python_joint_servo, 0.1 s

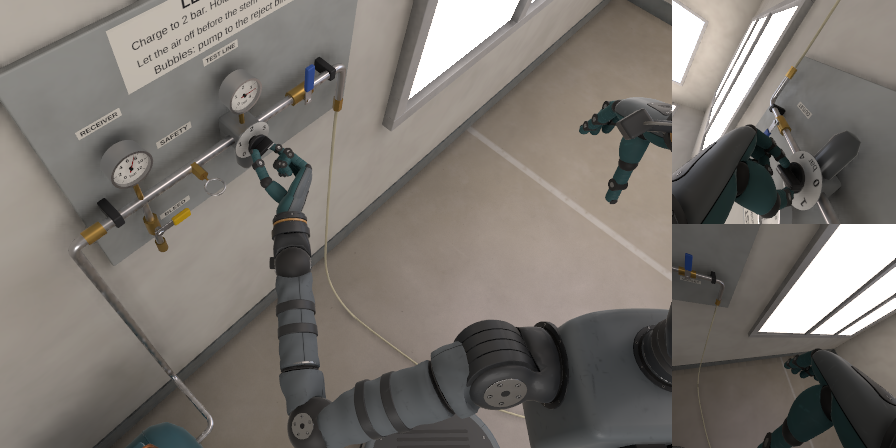R joints 147 17 -85 96 -69 99 -98, 324 22 1326, 0 0 -100, 100 0 0, 96, tips 15 -12 123, 21 106 124, 4 106 125, -13 107 122, -28 104 102. L joints -26 53 27 103 63 7 -109, 475 503 1116, 70 66 27, -69 72 7, 12, tips 7 -27 124, 17 -65 125, 6 -44 67, -10 -40 60, -21 -39 54. Torso joints 789. Camera -99 454 1866, 49 -9 -87, -2 -100 9
right.servo_j([2.573, 0.288, -1.478, 1.675, -1.206, 1.720, -1.710])
right.gripper.move(0.096)
right.move_thumb(0.015, -0.012, 0.123)
right.move_index(0.021, 0.106, 0.124)
right.move_middle(0.004, 0.106, 0.125)
right.move_ring(-0.013, 0.107, 0.122)
right.move_little(-0.028, 0.104, 0.102)
left.servo_j([-0.458, 0.925, 0.475, 1.805, 1.103, 0.116, -1.905])
left.gripper.move(0.012)
left.move_thumb(0.007, -0.027, 0.124)
left.move_index(0.017, -0.065, 0.125)
left.move_middle(0.006, -0.044, 0.067)
left.move_ring(-0.010, -0.040, 0.060)
left.move_little(-0.021, -0.039, 0.054)
torso.move(0.789)

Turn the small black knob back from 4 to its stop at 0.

right.servo_j([2.574, 0.286, -1.477, 1.676, -1.205, 1.720, -1.708])
left.servo_j([-0.323, 0.850, 0.305, 1.727, 1.161, 0.433, -1.753])
left.gripper.move(0.000)
left.move_thumb(0.015, -0.034, 0.123)
left.move_index(0.016, -0.058, 0.123)
left.move_middle(0.006, -0.044, 0.065)
left.move_ring(-0.010, -0.040, 0.058)
left.move_little(-0.021, -0.040, 0.052)
